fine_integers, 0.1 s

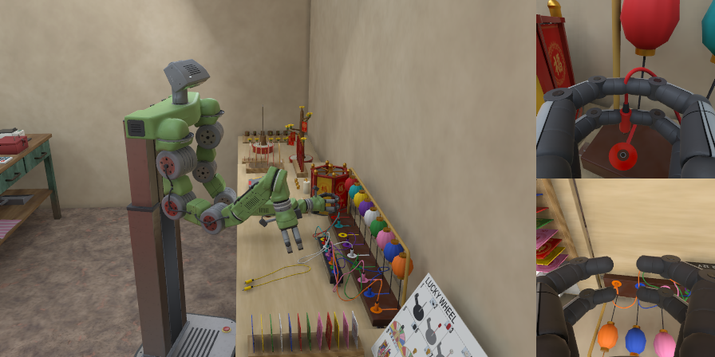R 543 -340 231, 28 -8 -96, -26 95 -16, 21, tips 18 -19 131, 18 18 130, -18 19 130, -18 -19 131. L 647 394 120, 82 57 -2, 57 -82 1, 0, tips 19 5 128, 18 -4 129, -18 -10 128, -18 11 129. Base. Camera 738 -1773 1019, -18 92 -34, 98 19 0
54298,-34021,23104,-4034,28377,-1764,2102,1832,-1873,13059,1842,1829,13033,-1842,1886,13045,-1842,-1865,13099,64738,39379,11963,-18910,-6048,-18686,0,1915,521,12836,1842,-379,12911,-1842,-1014,12839,-1842,1116,12899,0,0,0

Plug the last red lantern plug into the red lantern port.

54292,-34042,23091,-4032,28380,-1763,2092,1823,-1957,13071,1842,1820,13040,-1842,1904,13033,-1842,-1846,13090,64848,39647,10368,-18819,-5896,-18732,0,1887,-1449,11136,1842,2688,10028,-1842,2149,10165,-1842,-2078,10201,-10,-3,3
